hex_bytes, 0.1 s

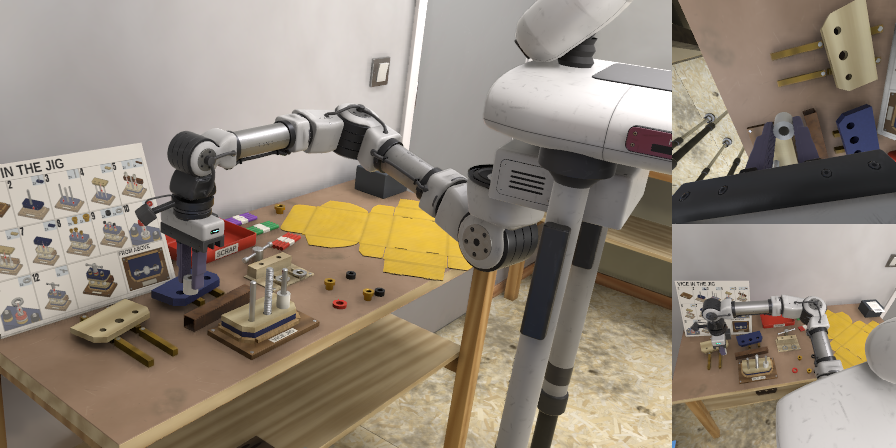R -201 588 1172, 0 100 0, -77 0 64, 24. Base. Camera 1547, 3 37 93, 100 -9 0

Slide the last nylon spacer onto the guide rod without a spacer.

70D78F7B5800800800FF2800800800
